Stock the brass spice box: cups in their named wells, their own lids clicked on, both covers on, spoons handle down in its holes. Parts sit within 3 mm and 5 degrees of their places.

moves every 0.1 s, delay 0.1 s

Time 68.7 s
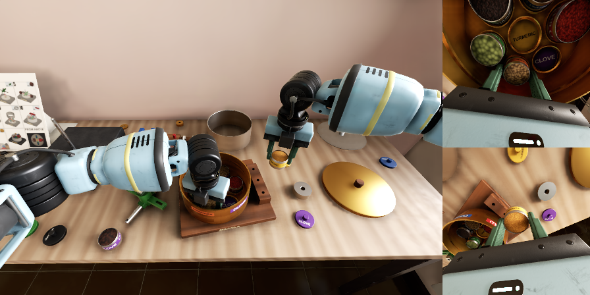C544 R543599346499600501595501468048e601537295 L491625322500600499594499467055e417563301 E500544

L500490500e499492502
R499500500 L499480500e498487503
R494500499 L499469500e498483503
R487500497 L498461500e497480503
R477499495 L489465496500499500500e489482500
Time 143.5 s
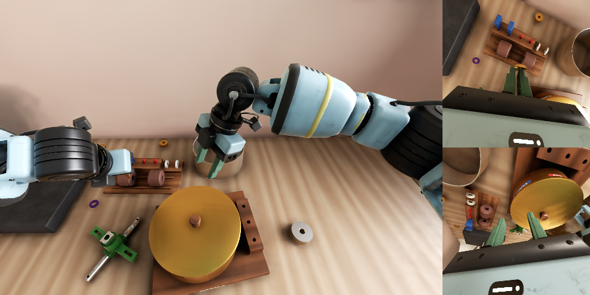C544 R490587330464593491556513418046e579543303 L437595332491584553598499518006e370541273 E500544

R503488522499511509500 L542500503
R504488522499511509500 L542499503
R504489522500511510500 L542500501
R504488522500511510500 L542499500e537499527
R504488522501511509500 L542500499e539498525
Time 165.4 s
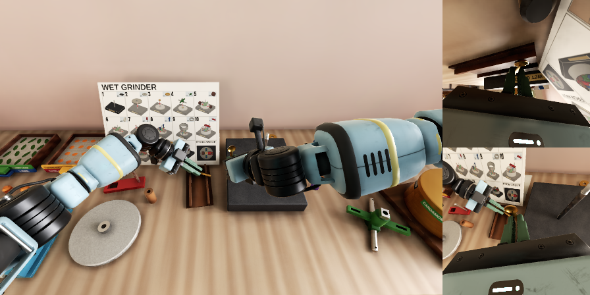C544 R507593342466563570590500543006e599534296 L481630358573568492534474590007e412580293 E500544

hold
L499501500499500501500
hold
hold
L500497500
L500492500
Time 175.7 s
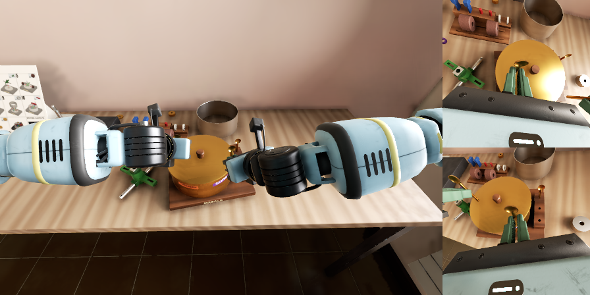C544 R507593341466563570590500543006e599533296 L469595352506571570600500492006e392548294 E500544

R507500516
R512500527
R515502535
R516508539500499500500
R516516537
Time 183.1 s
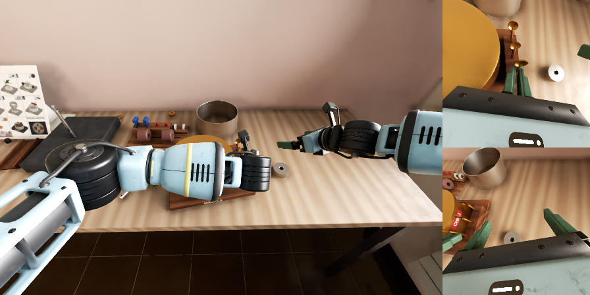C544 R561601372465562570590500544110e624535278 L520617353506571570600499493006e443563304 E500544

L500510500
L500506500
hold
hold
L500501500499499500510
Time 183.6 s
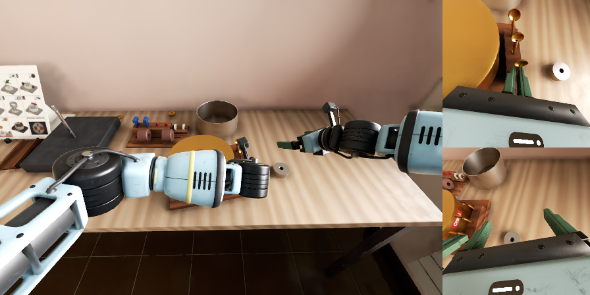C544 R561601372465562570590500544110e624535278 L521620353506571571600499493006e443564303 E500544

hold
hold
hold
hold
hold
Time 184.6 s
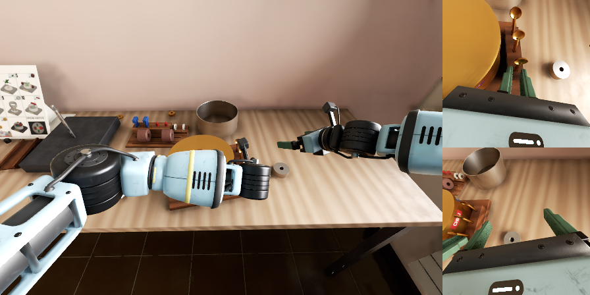C544 R561601372465562570590500544110e624535278 L520618350505571570600499494016e442563303 E500544

L499473485
L497467494500500500540e494481504
L485473499500500500540e483482504
L470484499500500500540e470489502
L457493499500500500540e457494499
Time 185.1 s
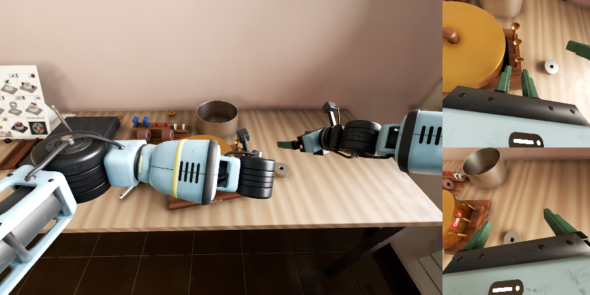C544 R561601372465562570590500544110e623535278 L517605345505571570600499493030e438556305 E500544

L449496499500500500540e451495495
L447500498500500500540e448496491
L447500498500500500537e449496487
L447500498e449496483
L447501498e450495480
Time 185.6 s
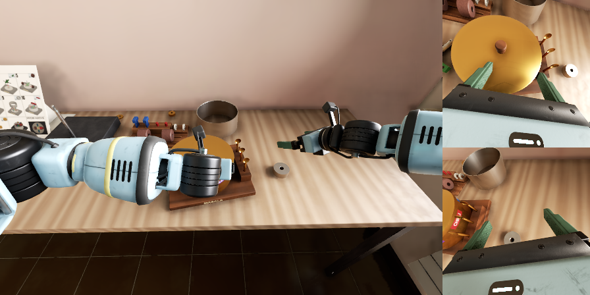C544 R561601372465562570590500544110e624535278 L491603344506571570600499493102e412554302 E500544

L447501498e451495476
L447500498e453495472
L447500498e454494468
L447501498e457494465
L447501498e459493462
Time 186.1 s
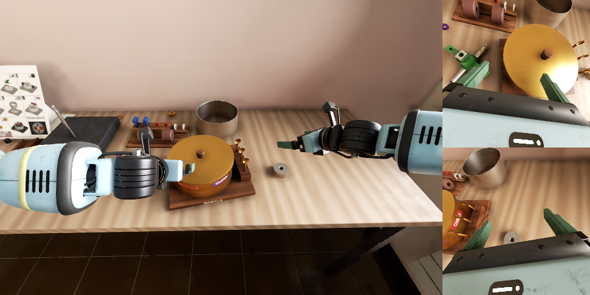C544 R561601372465562570590500544110e624535278 L459603343506571570600499493110e380550284 E500544

L447500498
L449500498
L452500499
L464500499
L477500499
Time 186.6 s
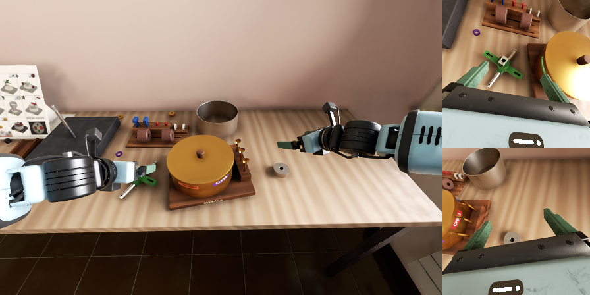C544 R561601372465562570590500544110e624535278 L434603342506571570600499493110e365548267 E500544

L490500500
L497501500
hold
L500500500
hold
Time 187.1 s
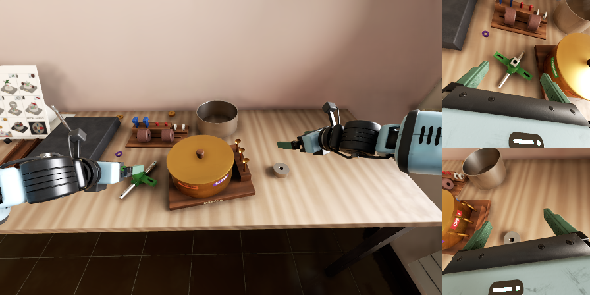C544 R561601372465562570590500544110e624535278 L428603342506571570600499493110e362547261 E500544

hold
hold
hold
hold
hold
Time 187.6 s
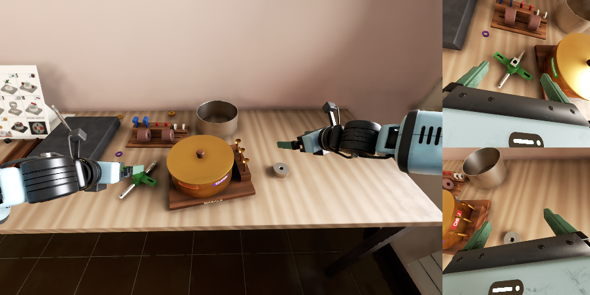C544 R561601372465562570590500544110e623535278 L428603342506571570600499493110e363547261 E500544

hold
hold
hold
hold
hold
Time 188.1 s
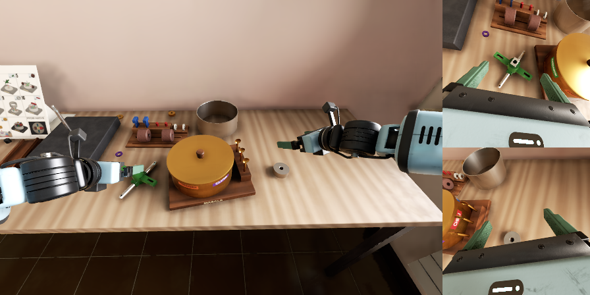C544 R561601372465562570590500544110e624535278 L428603342506571570600499493110e363547261 E500544

done
